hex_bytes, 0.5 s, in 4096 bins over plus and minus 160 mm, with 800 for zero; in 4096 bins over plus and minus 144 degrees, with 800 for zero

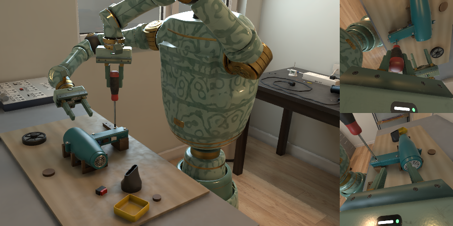R -294 466 1114, 56 42 -71, -78 -1 -62, 56. L -171 341 1092, -1 100 0, -100 -1 -6, 29. Base. Camera 586, 1 37 93, 100 -4 0

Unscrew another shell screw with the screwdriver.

8008008008008008007EB7FE80B779800801739FD4800800800
